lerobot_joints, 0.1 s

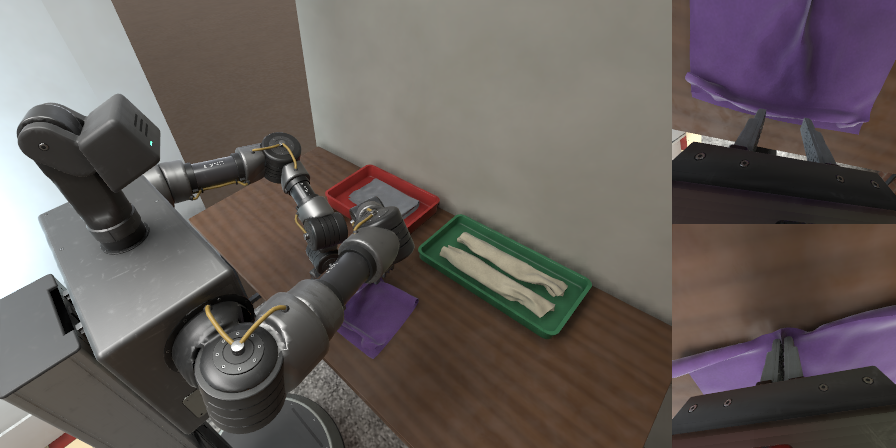R joints 80 -10 -126 53 -56 11 -24, 564 -16 834, 0 0 -100, 5 -100 0, 4. L joints 84 -7 -113 100 -69 -12 19, 389 -21 897, 4 0 -100, 4 -100 1, 50. Torso joints 835. Base. Camera 54 -508 1755, 45 58 -68, 73 -67 -9
{"right_j1.pos": 79.9, "right_j2.pos": -9.7, "right_j3.pos": -125.7, "right_j4.pos": 52.9, "right_j5.pos": -56.5, "right_j6.pos": 11.2, "right_j7.pos": -23.8, "right_grip.pos": 3, "left_j1.pos": 83.8, "left_j2.pos": -6.7, "left_j3.pos": -113.0, "left_j4.pos": 100.1, "left_j5.pos": -69.4, "left_j6.pos": -11.9, "left_j7.pos": 18.7, "left_grip.pos": 45, "t1.pos": 835.5, "forward.pos": 0.0, "left.pos": 0.0, "turn_left.pos": 0.0}

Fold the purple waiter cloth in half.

{"right_j1.pos": 79.4, "right_j2.pos": -9.9, "right_j3.pos": -126.0, "right_j4.pos": 52.1, "right_j5.pos": -56.3, "right_j6.pos": 11.3, "right_j7.pos": -24.1, "right_grip.pos": 6, "left_j1.pos": 83.8, "left_j2.pos": -6.7, "left_j3.pos": -113.0, "left_j4.pos": 99.9, "left_j5.pos": -69.4, "left_j6.pos": -11.8, "left_j7.pos": 18.5, "left_grip.pos": 45, "t1.pos": 835.3, "forward.pos": 0.1, "left.pos": 0.0, "turn_left.pos": 0.0}
